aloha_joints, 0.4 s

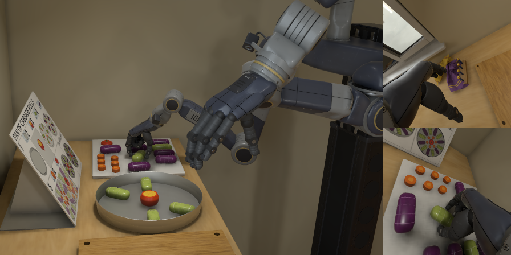R joints 68 21 -37 102 6 -81 11, 436 -468 34, 0 0 -100, 78 -62 1, 26, tips 15 18 124, 15 76 125, 6 43 74, -10 40 66, -22 39 59. L joints -7 105 62 66 -60 -101 -51, 580 379 387, 0 0 -100, -100 0 0, 96, tips 15 12 123, 21 -106 124, 4 -106 125, -13 -107 122, -28 -104 102. Torso joints 550. Base. Camera 945 1009 675, -41 -85 -32, -91 42 5
[-0.124, 1.831, 1.075, 1.153, -1.047, -1.763, -0.892, 1.00, 0.015, 0.012, 0.123, 0.021, -0.106, 0.124, 0.004, -0.106, 0.125, -0.013, -0.107, 0.122, -0.028, -0.104, 0.102, 1.187, 0.359, -0.641, 1.777, 0.113, -1.416, 0.188, 0.27, 0.015, 0.018, 0.124, 0.015, 0.076, 0.125, 0.006, 0.043, 0.074, -0.010, 0.040, 0.066, -0.022, 0.039, 0.059, 0.550, 0.000, 0.000, 0.000]

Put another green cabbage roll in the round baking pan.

[-0.124, 1.831, 1.075, 1.153, -1.047, -1.763, -0.892, 1.00, 0.015, 0.012, 0.123, 0.021, -0.106, 0.124, 0.004, -0.106, 0.125, -0.013, -0.107, 0.122, -0.028, -0.104, 0.102, 1.188, 0.351, -0.641, 1.772, 0.108, -1.403, 0.185, 0.23, 0.015, 0.022, 0.124, 0.015, 0.071, 0.125, 0.006, 0.043, 0.074, -0.010, 0.040, 0.066, -0.021, 0.039, 0.059, 0.550, 0.000, 0.000, 0.000]
